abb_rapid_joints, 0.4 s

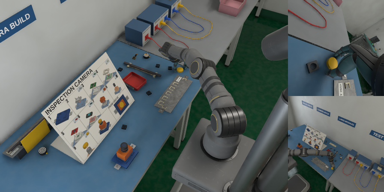R joints 50 80 27 40 111 -69 -74, 439 -455 14, 0 0 -100, -51 -86 0, 52, tips 12 7 104, 18 71 105, 4 72 105. Torso joints 576. Base. Camera 15 658 1092, 34 -57 -75, -86 -51 0
MoveAbsJ [49.9,80.4,26.6,39.9,110.5,-69.1,-74.3], vmax, fine, tool0;
g_MoveTo 51.9;
Set_thumb [12.4,7.0,104.3];
Set_index [17.9,71.3,105.1];
Set_middle [3.6,71.6,105.4];
Set_torso [575.7];
Set_base [0.0,0.0,0.0];

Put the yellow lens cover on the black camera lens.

MoveAbsJ [49.8,81.0,26.5,39.3,110.4,-68.9,-74.2], vmax, fine, tool0;
g_MoveTo 44.4;
Set_thumb [12.4,12.0,104.3];
Set_index [17.9,66.8,105.0];
Set_middle [3.6,67.4,105.1];
Set_base [0.0,-0.1,0.0];
